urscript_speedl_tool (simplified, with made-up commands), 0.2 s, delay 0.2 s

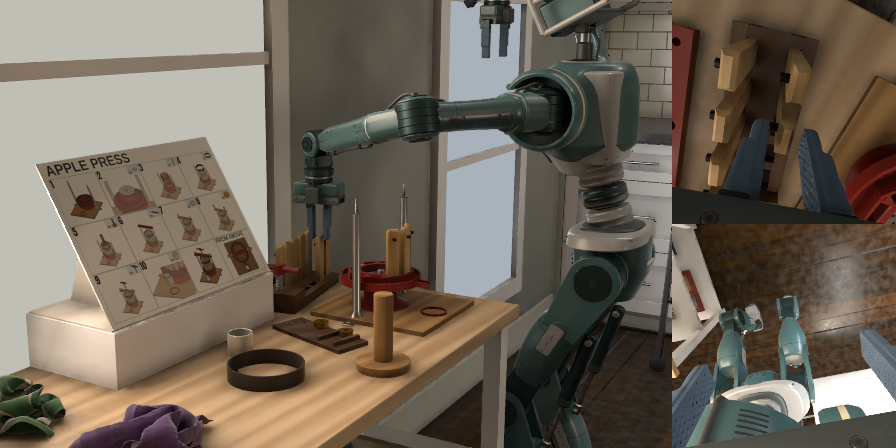R 416 78 2463, 0 100 0, 52 0 86, 110. L -40 472 2060, 0 100 0, 93 0 -36, 24. Base. Camera 601, 0 21 98, 100 0 0

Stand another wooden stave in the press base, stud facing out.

right: speedl(in_tool([0.000, 0.000, 0.000, 0.00, 0.00, 0.00]), a=5)
right: rq_move(0)
left: speedl(in_tool([-0.003, -0.003, -0.002, 0.05, 0.02, 0.00]), a=5)
left: rq_move(235)
set_base([0.000, 0.000, 0.00])
